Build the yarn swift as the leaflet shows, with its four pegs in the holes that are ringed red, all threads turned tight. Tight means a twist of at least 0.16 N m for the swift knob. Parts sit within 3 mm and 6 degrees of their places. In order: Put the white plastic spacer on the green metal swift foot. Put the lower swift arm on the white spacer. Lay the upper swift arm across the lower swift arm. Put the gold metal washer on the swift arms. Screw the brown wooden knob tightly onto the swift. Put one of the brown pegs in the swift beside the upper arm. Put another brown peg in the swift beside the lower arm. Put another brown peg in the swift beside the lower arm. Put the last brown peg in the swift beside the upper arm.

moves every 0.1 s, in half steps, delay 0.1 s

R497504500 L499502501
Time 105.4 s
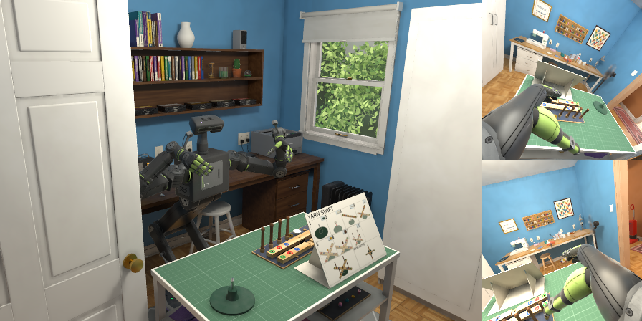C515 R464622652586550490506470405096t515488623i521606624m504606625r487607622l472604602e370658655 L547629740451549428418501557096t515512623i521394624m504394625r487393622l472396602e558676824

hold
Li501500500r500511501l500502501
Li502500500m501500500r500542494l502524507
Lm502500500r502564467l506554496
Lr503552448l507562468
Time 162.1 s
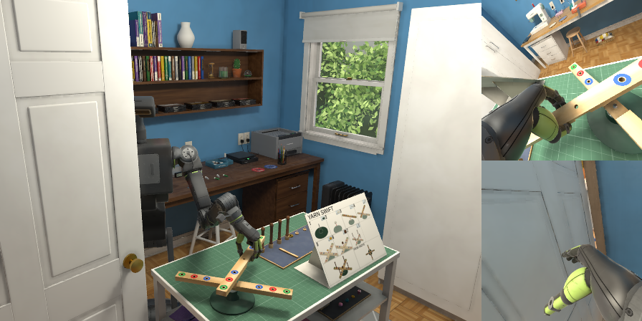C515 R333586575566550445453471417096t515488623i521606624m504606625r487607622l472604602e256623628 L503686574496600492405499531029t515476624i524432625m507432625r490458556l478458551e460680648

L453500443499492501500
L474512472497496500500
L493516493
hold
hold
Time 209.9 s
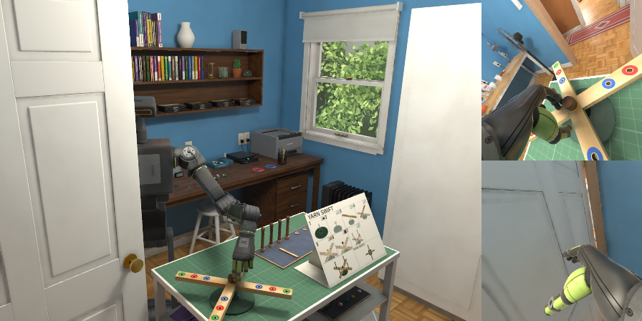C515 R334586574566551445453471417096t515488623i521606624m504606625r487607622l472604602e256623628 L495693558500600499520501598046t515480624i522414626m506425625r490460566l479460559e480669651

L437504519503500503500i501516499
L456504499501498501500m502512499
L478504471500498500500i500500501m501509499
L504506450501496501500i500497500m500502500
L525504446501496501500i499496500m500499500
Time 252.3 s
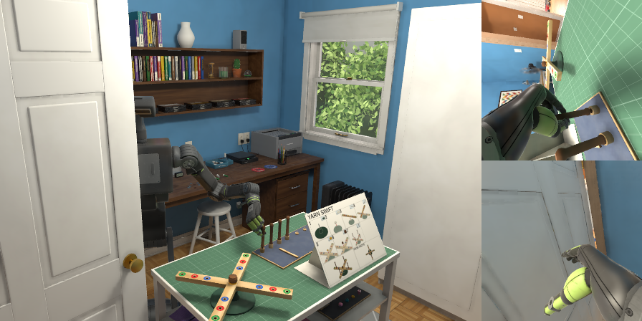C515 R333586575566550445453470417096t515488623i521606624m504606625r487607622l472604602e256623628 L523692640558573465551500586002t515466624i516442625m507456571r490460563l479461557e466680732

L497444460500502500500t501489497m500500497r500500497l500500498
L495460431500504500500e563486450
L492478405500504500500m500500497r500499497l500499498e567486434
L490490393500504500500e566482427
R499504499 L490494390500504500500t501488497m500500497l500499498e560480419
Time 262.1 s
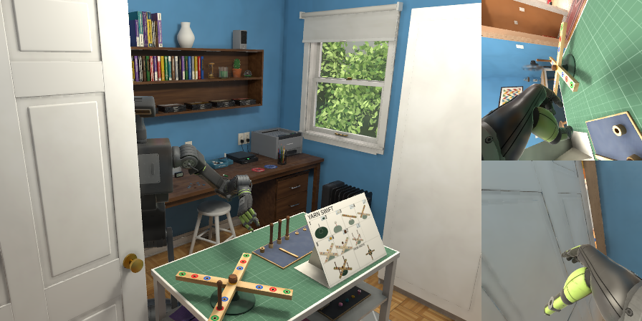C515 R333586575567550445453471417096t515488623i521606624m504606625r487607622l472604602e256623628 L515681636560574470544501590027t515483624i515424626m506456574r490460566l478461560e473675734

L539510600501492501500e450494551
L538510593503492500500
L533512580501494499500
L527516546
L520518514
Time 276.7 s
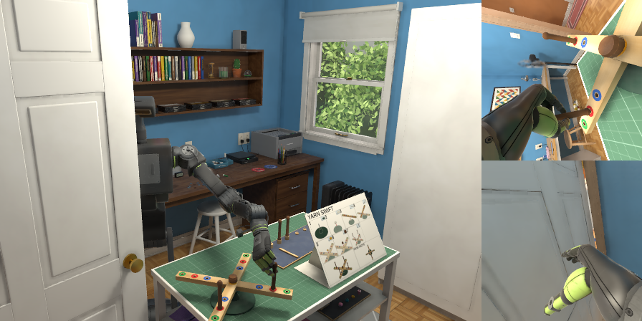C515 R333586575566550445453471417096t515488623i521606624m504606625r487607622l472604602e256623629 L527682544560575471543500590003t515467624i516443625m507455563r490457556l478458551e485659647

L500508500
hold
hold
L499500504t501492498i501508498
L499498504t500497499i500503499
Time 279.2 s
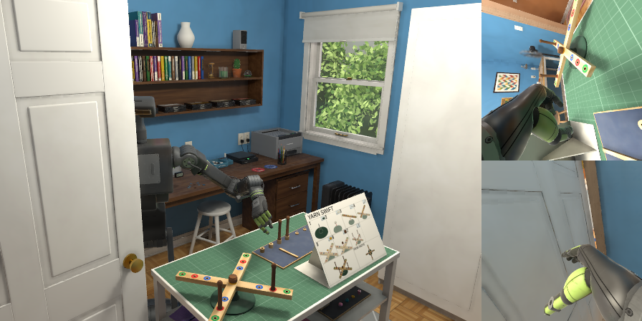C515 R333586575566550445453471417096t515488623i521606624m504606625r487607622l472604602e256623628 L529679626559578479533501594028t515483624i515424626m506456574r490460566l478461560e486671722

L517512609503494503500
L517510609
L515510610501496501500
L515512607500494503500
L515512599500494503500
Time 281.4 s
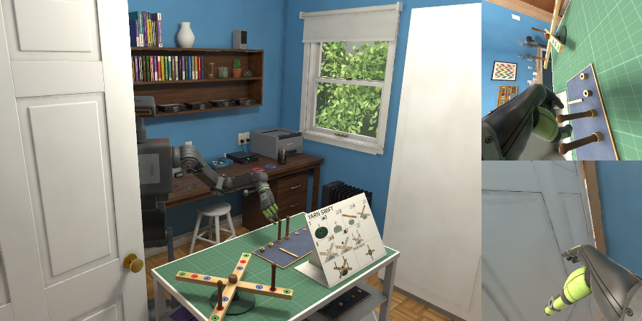C515 R333586576566550445453470417096t515488623i521606624m504606625r487607622l472604602e256623628 L541691663558580484527500596021t515479624i515429626m506456574r490460566l478461560e468675738

L523534488t501488498i502513497m500500498r500500498l501499498
L515524493t500498500i500504499m500500501r500500501l501500500
L508512497t500502501i500496501m500500501r500500501
Ll500500501
hold
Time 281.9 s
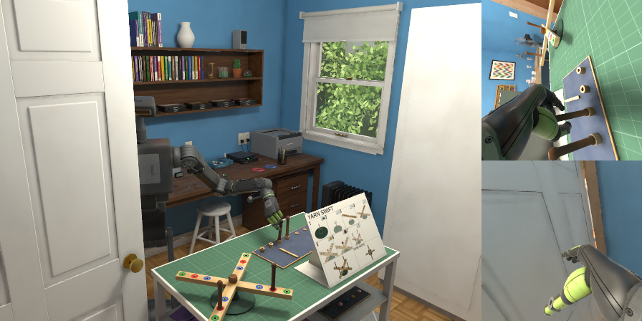C515 R333586575566550445453470417096t515488623i521606624m504606625r487607622l472604602e256623628 L545696661558580484527500596016t515476624i516432625m506457574r490460566l479461560e470676736

Lt500501500
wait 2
Lt500494500i500506500
hold
Lt500494500
Lt500495500i500506500
Lt500495500i500506500
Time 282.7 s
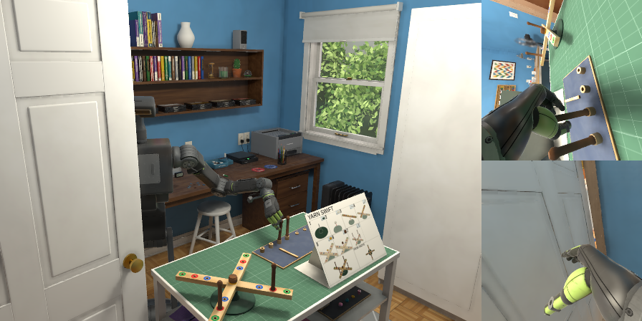C515 R333586575566550445453470417096t515488623i521606624m504606625r487607622l472604602e256623628 L545696661558580484527500596010t515471625i516435626m506457574r490460566l479461560e470676736

Lt500495500i500506500
Lt500495500i501506500
Lt500495500i501506500
Lt500497499i500504499
Lt501493497i501508497m500500498r500500498l500500498
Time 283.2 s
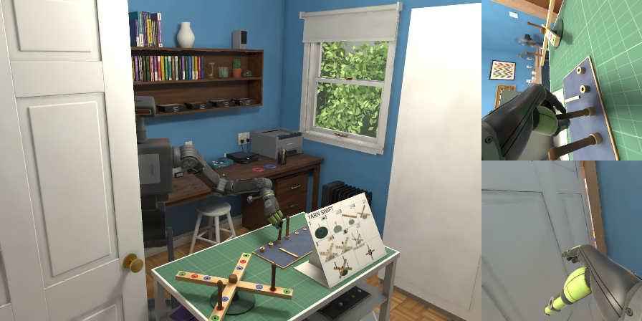C515 R333586575566550445453470417096t515488623i521606624m504606625r487607622l472604602e256623628 L545695661558580484527500596003t515467625i516441627m506457574r490460566l479461560e470676736

Lt501488496i502512495m500500497r500500497
Lt501488496m500500497l501500497
L499498499t501487496i502512496m500500497r500500497
L499478499i501511496m500500497r500500497l501499497
L499456499m500500497
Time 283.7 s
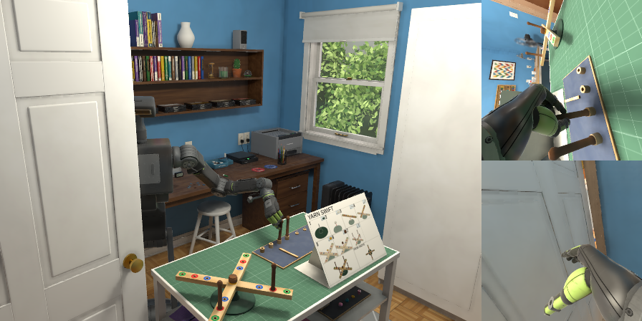C515 R333586575566550445453470417096t515488623i521606624m504606625r487607622l472604602e256623628 L545695661558580484527500596001t515466624i517443626m506456571r490460563l479461557e470676736

L494442492m500500497r500500497l500500498
L486440483500502500500m500500497l500500498
L466450461500506500500m500500497r500499497l500500498
L444468440500512500500
L431482424500514500500m500500497r500499498l500499498e518500479
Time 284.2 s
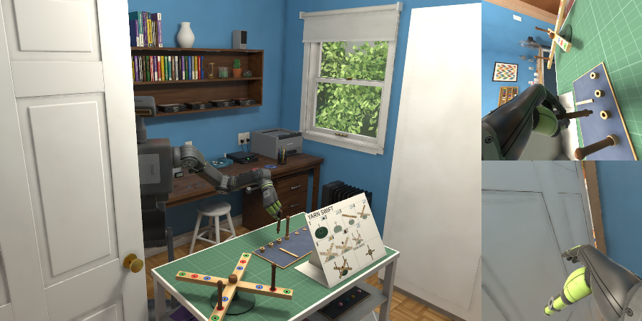C515 R333586576566550445453470417096t515488623i521606624m504606625r487607622l472604602e256623628 L539680655558580482530500595001t515466624i516443626m506456566r490459559l479460553e476672735

L427492420500514500500
L426494419500514500500m500499498r499499498
L424496420499514501500
L424496420499514501500
L427496420500514500500
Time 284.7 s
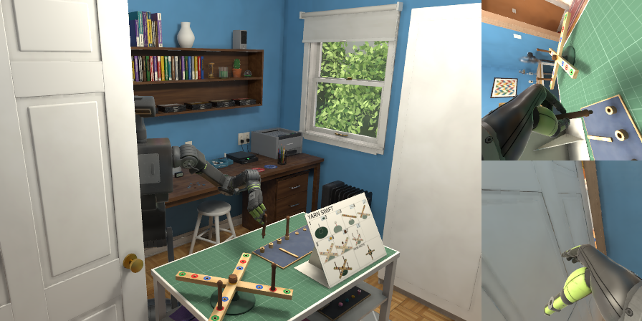C515 R333586575566550445453470417096t515488623i521606624m504606625r487607622l472604602e256623628 L519678634555580475542500591002t515466624i516443626m506455563r490458556l478459551e482671728

L426496419500514500500
L426496419499514501500
L426496419499514501500
L424494420499514501500e540486425
L426494422499514501500e532492413
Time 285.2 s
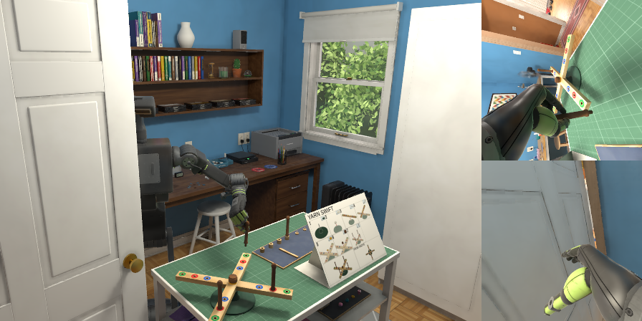C515 R333586575566550445453470417096t515488623i521606624m504606625r487607622l472604602e256623628 L501676613552580469552500586002t515466624i516443626m506455563r490458556l478459551e492668716

L426496419499514501500e520500405
L426496419499516501500e507510398
L424494420499516501500e492518394
L424494420499514501500e479520393
L426494419497514500500e471518393
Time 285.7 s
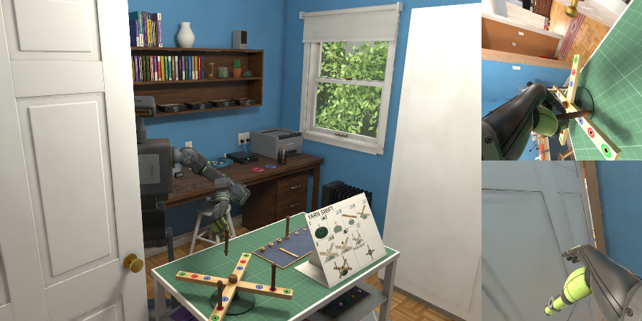C515 R333587575566550445453471417096t515488623i521606624m504606625r487607622l472604602e256623628 L479674589546580462563500578002t515466624i516443626m506455563r490458556l478459551e494670685

L424494420497516500500e465514399
L426494422499516501500e459508401
L429494424499514501500
L436498434500512500500
L459508459
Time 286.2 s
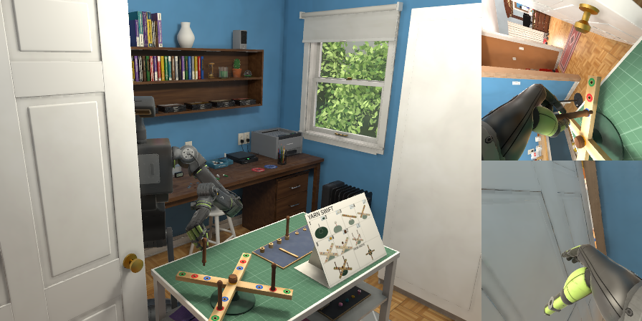C515 R333587575566550445453471417096t515488623i521606624m504606625r487607622l472604602e256623628 L461673569541580457572500570002t515466624i516443626m506455563r490458556l478459551e485673664

L484516485497504500500
L497514500
L501506504499500501500
hold
L501502501
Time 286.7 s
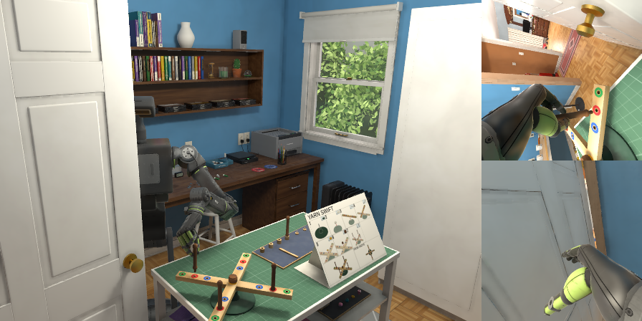C515 R333586575566550445453471417096t515488623i521606624m504606625r487607622l472604602e256623628 L455675563540580455574500567002t515466624i516443626m506455563r490458556l478459551e481673659

hold
hold
Lt503487496m500500499r500499499l500499500
hold
L503500506
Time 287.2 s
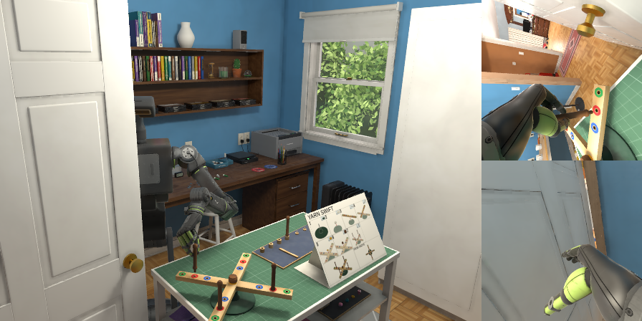C515 R332587575567550445453471417096t515488623i521606624m504606625r487607622l472604602e256623628 L455675563540580455574500567002t515466624i516443626m506455563r490458556l478459551e481673659

hold
hold
hold
L499512504500500497500
L496520504499500493500
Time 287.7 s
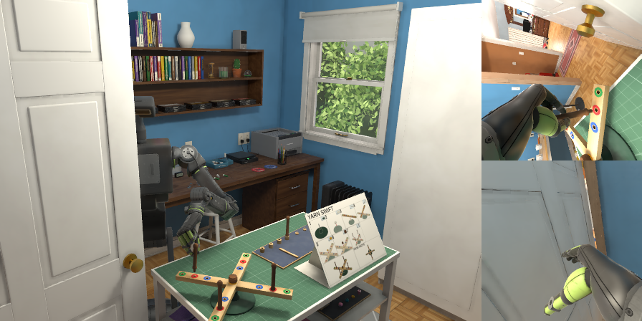C515 R332587575566550445453471417096t515488623i521606624m504606625r487607622l472604602e256623628 L455675564540580455574500567002t516466624i516443626m506455563r490457556l478458551e482673659

L494518503499500493500
L496512501500500494500
Lt501488496
hold
hold
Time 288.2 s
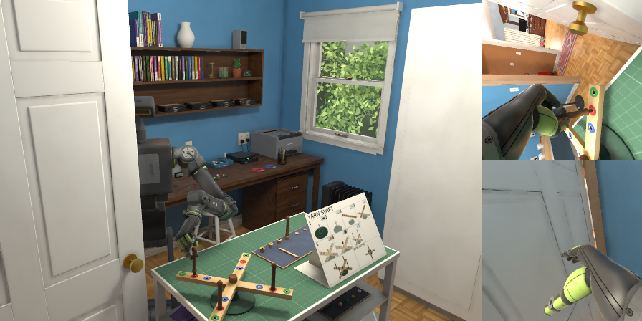C515 R332587575566550445453471417096t515488623i521606624m504606625r487607622l472604602e256623628 L454678564544578455574497567002t516466624i516443626m506455563r490457556l478458551e481675659

hold
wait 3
L501504501
L500506500
L501508499
L503508497
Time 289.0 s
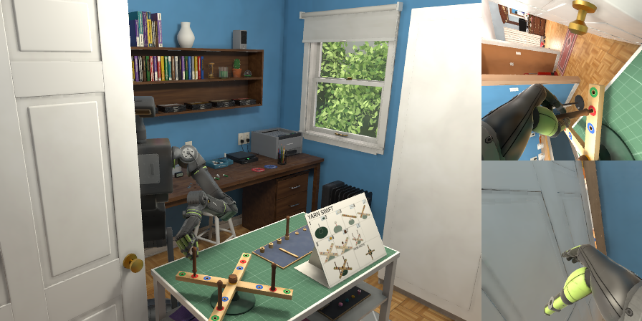C515 R332587575566550445453471417096t515488623i521606624m504606625r487607622l472604602e256623628 L454679563544578455574497567002t516466624i516443626m506455563r490457556l478458551e481675659

L501508499
L500508503
L501508504
L501508504
hold
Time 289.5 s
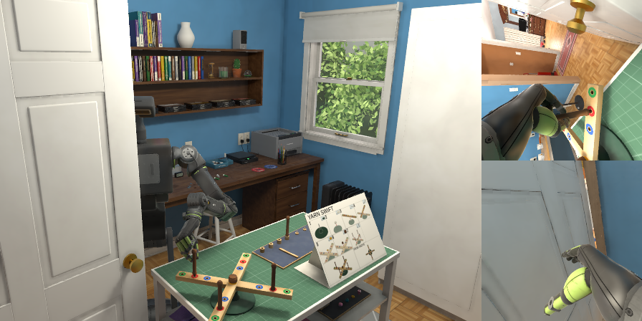C515 R332587575566550445453471417096t515488623i521606624m504606625r487607622l472604602e256623628 L454681563544578455574497567002t516466624i516443626m506455563r490457556l478458551e480675660

hold
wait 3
L500508503t500488497i502512496
L500514503
L501516501
L501512501
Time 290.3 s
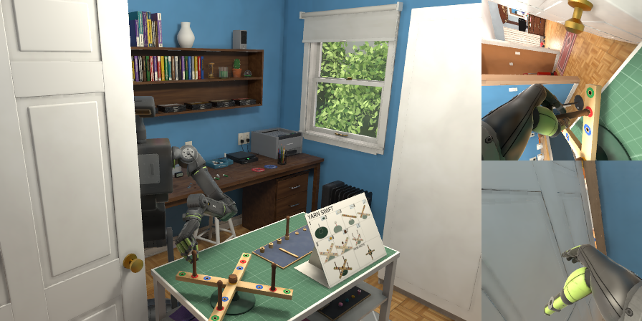C515 R332587575566550445453471417096t515488623i521606624m504606625r487607622l472604602e256623628 L454682563544578455574497567002t515465625i516442626m506455563r490457556l478458551e480676661

hold
hold
hold
Lt500494498i501506498
L500500503t501500500i500501500
L499498504t500502500i500498500
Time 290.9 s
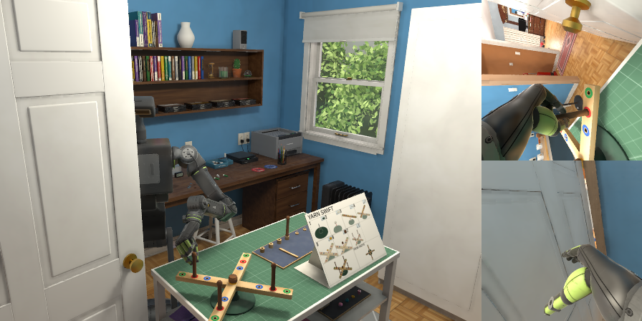C515 R332587575566550445453471417096t515488623i521606624m504606625r487607622l472604602e256623628 L454683563544578455574497567003t515466625i516442626m506455563r490457556l478458551e480676661

L496494507t500504500i499496500
L489478517t500510499i499489499m500500502r500501502l500501501
L480460528t500517499i499482499m500503504r500502506l501502505
L492456545500496500500t500513500i500486500m500500505r500501504l500501503
L512466559500494500500i500492500m500502508r500501503l501501505
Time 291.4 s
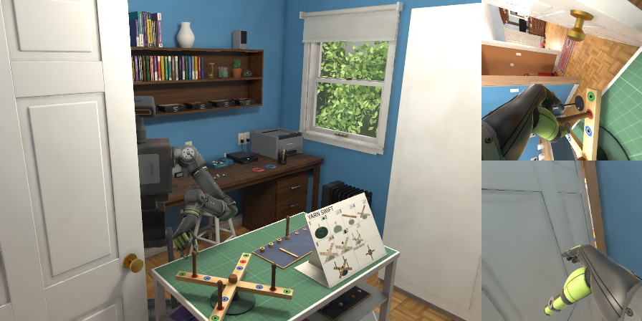C515 R333587575567550445453471417096t515488623i521606624m504606625r487607622l472604602e256623628 L451677567544578455574497567021t515479624i515428625m506457565r490459559l478460554e480676661

L540484573500490500500m500500506r500501505l501501504
L563500579499486501500m500500506l501501504e539496575
L574510581500484503500r500500504e539492589
L574510581501484501500l500500501e539482594
L574508581500484500500e539472600
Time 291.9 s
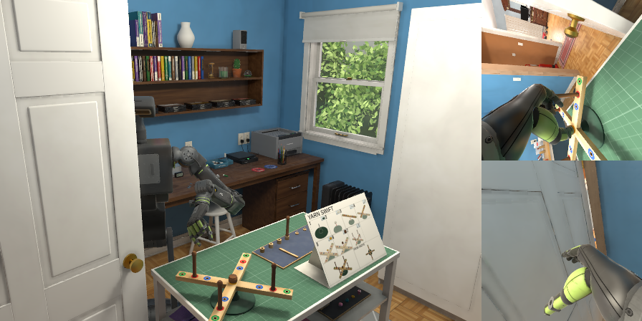C515 R333586575567550445453471417096t515488623i521606624m504606625r487607622l472604602e256623628 L467675590548578460565498576028t515483625i515424625m506456574r490460565l479461559e491673683

L573510580500484500500t500499500r500500501e534466606
L573510580501484501500e524464607
L572508581501484501500e510466607
L572510581500484500500e491478606
L573510580500486500500e473492596
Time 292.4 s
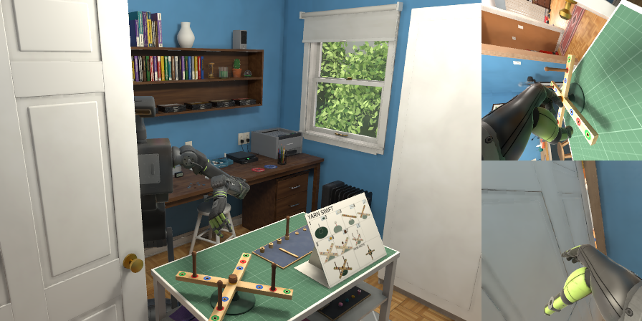C515 R333586575567550445453471417096t515488623i521606624m504606625r487607622l472604602e256623628 L484676609552579467555499584028t515483625i515423625m506456574r490460566l479461559e496667707

L573510580501484501500e458504585
L573510580501484501500e450510577
L573510580500484500500
L573510580500484500500
L573510580501484501500
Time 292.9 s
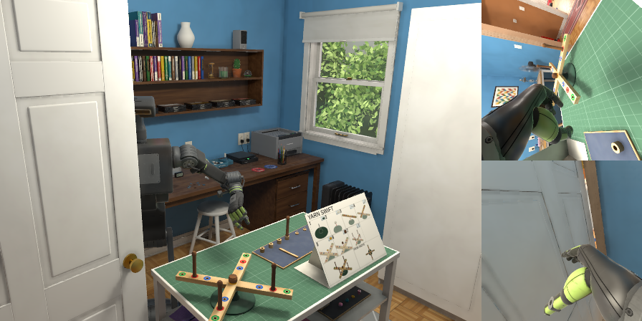C515 R333586575567550445453471417096t515488623i521606624m504606625r487607622l472604602e256623628 L506678633556579474542500591027t515483625i515423625m506456574r490460566l479461559e480668734

L573510580501484501500
L573510577500484500500
L573510577500484500500
L572510578501484501500
L573510580501484501500
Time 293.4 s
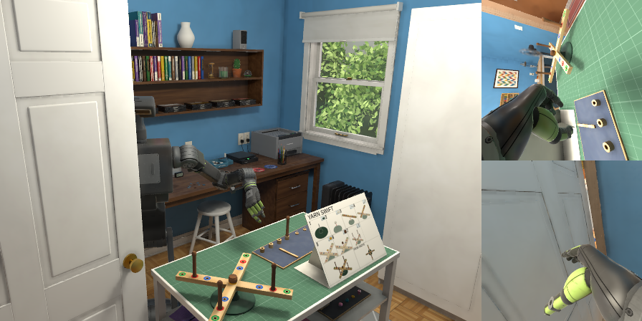C515 R333586575566550445453470417096t515488623i521606624m504606625r487607622l472604602e256623628 L524680653558580482529501596027t515483625i515423625m506456574r490460566l479461559e471668743

L574510578501484499500
L571510576500484500500
L566510570500486500500
L559510560501488501500
L543514536501492501500
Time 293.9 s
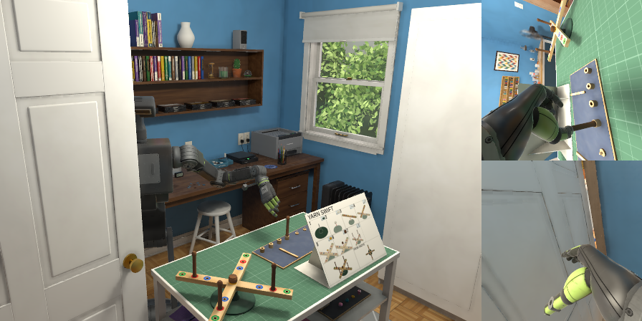C515 R333586576566550445453470417096t515488623i521606624m504606625r487607622l472604602e256623628 L544682675559580490515501599027t515483625i515423625m506456574r490460566l479461559e467667747

L524518510
L510514498
hold
hold
hold
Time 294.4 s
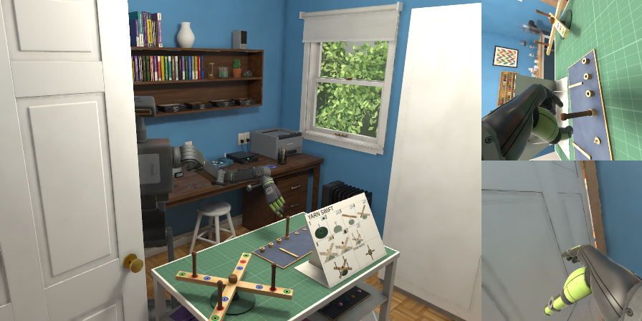C515 R333586575566550445453470417096t515488623i521606624m504606625r487607622l472604602e256623628 L547684676559581491514500599027t515483625i515423625m506456574r490460566l479461559e468667746

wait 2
L499502496
hold
L499502496
L500502497
hold
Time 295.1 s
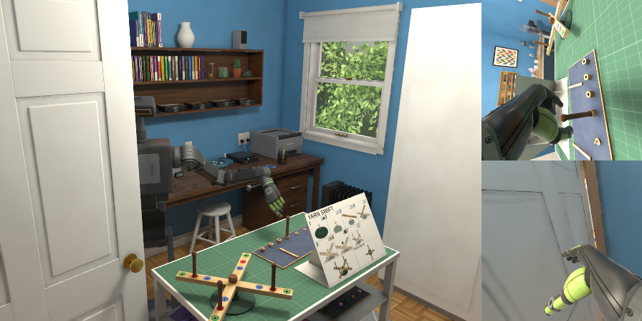C515 R333586576566550445453470417096t515488623i521606624m504606625r487607622l472604602e256623628 L547684676559581491514500599027t515483625i515423625m506456574r490460566l479461559e468667746

L501504499t500496500i500503500
L511518491500500497500t500495500i500505500
L524536481
L529544478t501492499i501508499r500500499
L531542483t500499500i500502500r500499500
L524534490t500490498i501510498m500500499r500500499l500500499
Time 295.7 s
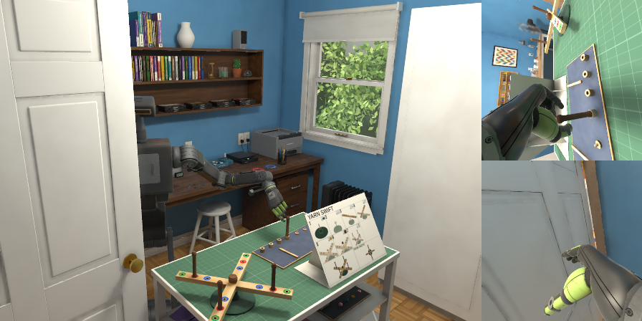C515 R333586576566550445453470417096t515488623i521606624m504606625r487607622l472604602e256623628 L552691673559580491514500599017t516475624i515431625m506456574r490460566l479461559e471669742

L516526496t499502500i499498500m499500500r500500501l500500501
L508516497
Li499495501m500500501
hold
L499502501501500499500
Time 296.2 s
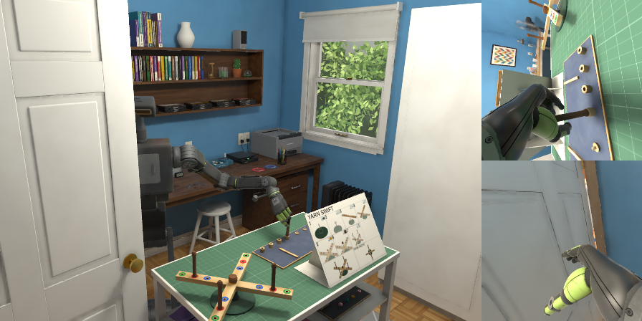C515 R333586576566550445453470417096t515488623i521606624m504606625r487607622l472604602e256623628 L555696672560580491514500599018t515476624i515430625m506456574r490460567l478461560e472670741

hold
hold
Lt500496500i500503500
Lt500495500i500504500
Li500504500
Lt500496500i500505500
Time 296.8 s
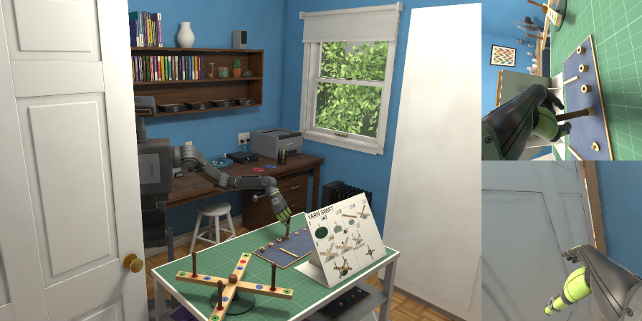C515 R333586576566550445453470417096t515488623i521606624m504606625r487607622l472604602e256623628 L555696672560579492514500599014t515473624i515432625m506457574r490460567l478461560e472670741

Lt500496500i500505500
Li500505500
Lt500497500i500505500
Lt500497500i500505500
Lt500496500i500505500
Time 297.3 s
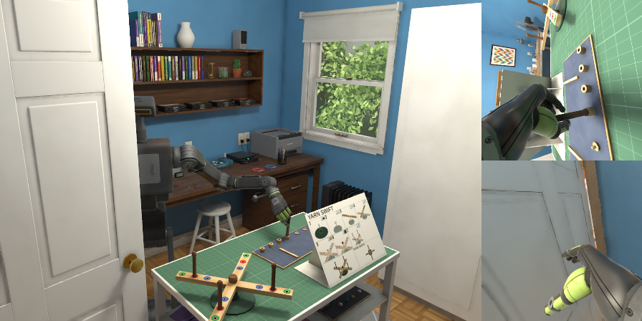C515 R333586576566550445453470417096t515488623i521606624m504606625r487607622l472604602e256623628 L555696672560580492514500599005t515468624i515439625m506456574r490460567l478461560e472670741

Lt500496500i501505500
Lt500499499i500502499r500500499
Lt501495498i501506497m500500499r500500498l501500498
Lt501491497i501510496m500500497r500500497l501500497
Lt502489497i502510497r500500497
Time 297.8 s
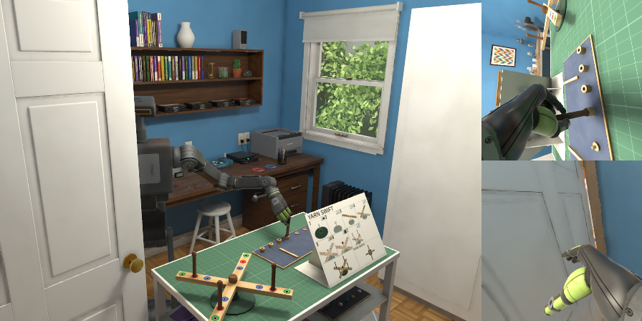C515 R333586576566550445453470417096t515488623i521606624m504606625r487607622l472604602e256623628 L555696672560580492514500599002t515467624i516442625m506456574r490460565l479461559e472670741

L500500497t501489497m500500497r500500497l501500497
L500482497m500500497r500500497
L500460497m500500497r500500497l500500498
L487452482500502500500i501510496m500500497r500500497l500500498
L471458458500504500500
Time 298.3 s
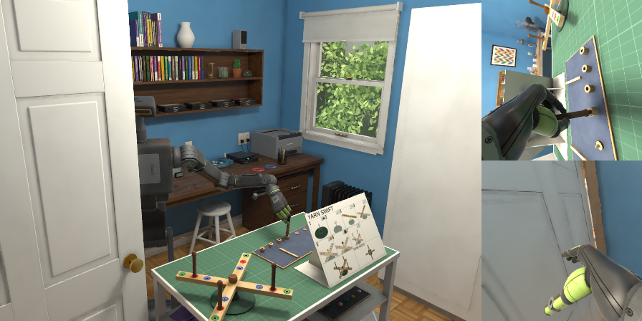C515 R333586575566550445453470417096t515488623i521606624m504606625r487607622l472604602e256623628 L555691672560579492514500599001t515466624i517442625m506456570r490460561l479461556e473668741

L457468435500506500500m500500497r500499497l500499498
L447480420500508500500
L441486412500510500500
L440488410499510501500t502490497m500500497r500499498l500499498
L440488413499510501500
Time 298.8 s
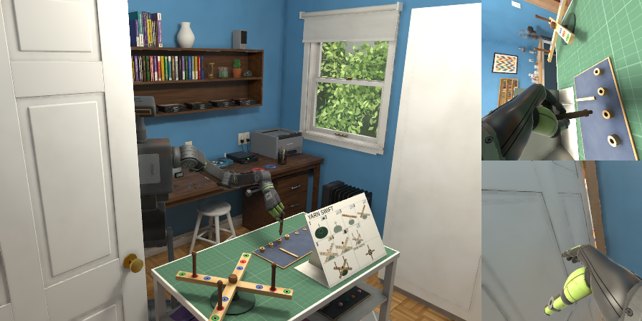C515 R333586575566550445453470417096t515488623i521606624m504606625r487607622l472604602e256623628 L544683654560579488520500598001t515466624i516443625m507456566r490459558l479460553e478667738

L440486413500510500500
L440486413500510500500m500499498r499499499l500499499
L443486413499510501500
L443488413499510501500
L440488413500510500500
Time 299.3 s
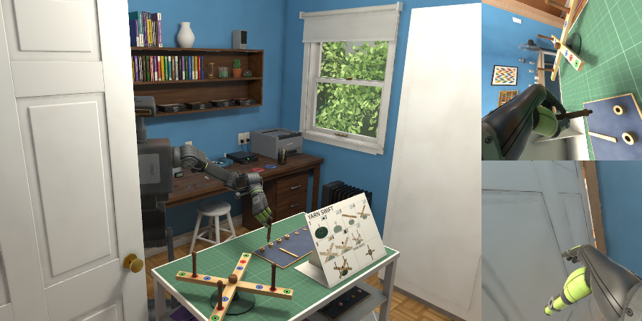C515 R333586575566550445453470417096t515488623i521606624m504606625r487607622l472604602e256623628 L527679630558580483529500596002t515466624i516443625m507455563r490458556l478458551e488664729

L440486413500510500500
L440486413499510501500
L441488414499510501500e544464423
L444488417499510501500e533476418
L447488420499510501500e517498414
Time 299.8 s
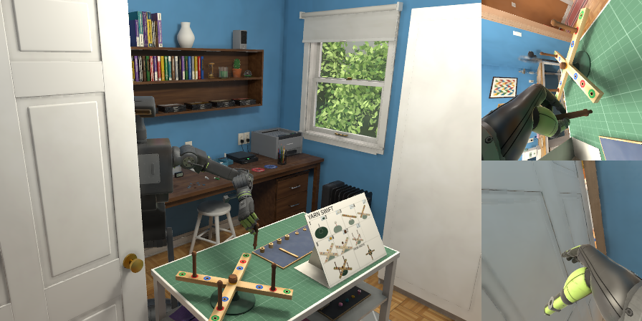C515 R333586575566550445453470417096t515488623i521606624m504606625r487607622l472604602e256623628 L511675606556580478537500593002t515466624i516443625m507455562r490458556l478458551e501656711

L448488424499510501500e502518409
L461498445499508501500
L480512475
L493514496
L497508503
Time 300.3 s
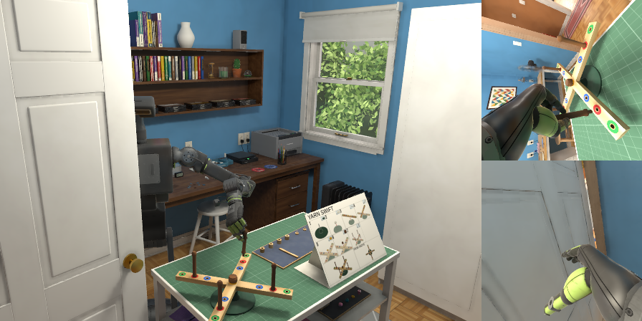C515 R333587575566550445453471417096t515488623i521606624m504606625r487607622l472604602e256623628 L501675590554580475543500590002t515466624i516443625m507455562r490458556l478458551e502659693

hold
hold
hold
hold
hold
L501500504
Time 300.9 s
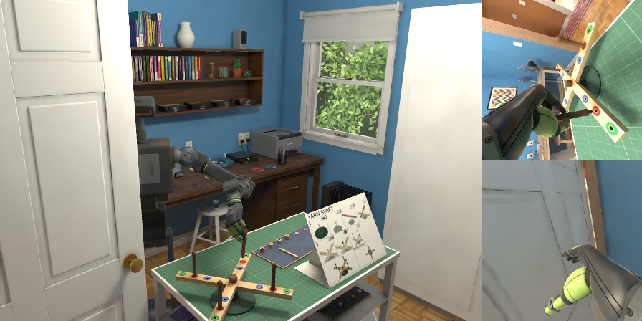C515 R333587575566550445453471417096t515488623i521606624m504606625r487607622l472604602e256623628 L500675590554580474543500590002t515466624i516443625m507455562r490458556l478458551e502659693

L500500506
hold
hold
L500510500
L500518500
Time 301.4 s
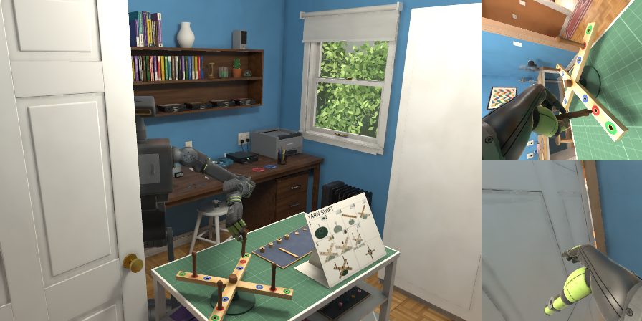C515 R333586575566550445453471417096t515488623i521606624m504606625r487607622l472604602e256623628 L500675590554580474543500590002t515466624i516443625m507455562r490458556l478458551e502659694

L500518500
L501512501
hold
hold
hold
